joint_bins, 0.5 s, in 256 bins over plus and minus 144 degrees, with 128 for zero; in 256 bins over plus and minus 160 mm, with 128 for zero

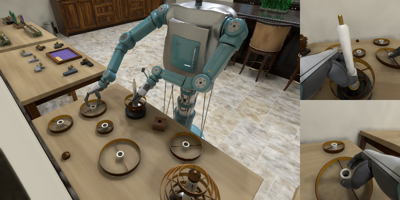R joints 54 36 -88 55 5 -24 137, 621 -322 798, 40 41 -82, 71 -70 0, 45, tips 15 17 124, 21 77 125, 4 77 125. L joints 40 1 -83 87 -12 -81 126, 434 -103 868, 28 -46 -84, -87 -50 -2, 27, tips 15 -26 124, 21 -67 125, 4 -69 125. Torso joints 386. Base. Camera 975 598 1542, -55 -57 -61, -73 69 1

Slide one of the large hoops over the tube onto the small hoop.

128 126 128 125 127 129 128 104 128 133 128 128 125 128 128 124 128 127 128 128 126 127 129 129 33 127 134 130 129 125 129 128 126 129 128 128 128 128
